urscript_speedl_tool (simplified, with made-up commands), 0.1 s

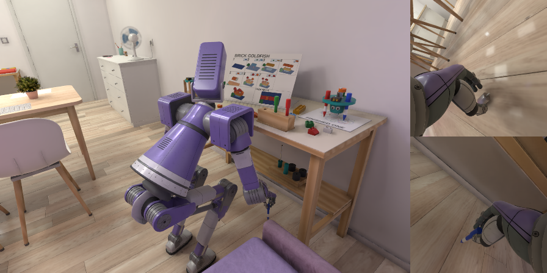R 343 1031 1110, 4 100 -9, 84 2 54, 11, tips 15 35 124, 23 61 125, 6 60 125, -10 43 56. L -301 1132 1300, -4 93 -37, 95 -8 -30, 40, tips 15 -19 124, 24 -74 126, 6 -74 125, -10 -40 66. Base. Camera 1168, -2 43 90, 100 6 0

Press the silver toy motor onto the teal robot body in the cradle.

right: speedl(in_tool([0.000, 0.000, 0.000, 0.00, 0.00, 0.00]), a=5)
right: rq_move(255)
right: set_thumb([0.000, 0.000, 0.000])
right: set_index([0.000, 0.000, 0.000])
right: set_middle([0.000, 0.000, 0.000])
right: set_ring([0.000, 0.000, 0.000])
left: speedl(in_tool([-0.010, 0.004, 0.056, 0.00, 0.00, 0.00]), a=5)
left: rq_move(150)
left: set_thumb([0.000, 0.000, 0.000])
left: set_index([0.000, 0.000, 0.000])
left: set_middle([0.000, 0.000, 0.000])
left: set_ring([0.000, 0.000, 0.000])
set_base([0.000, 0.000, 0.00])
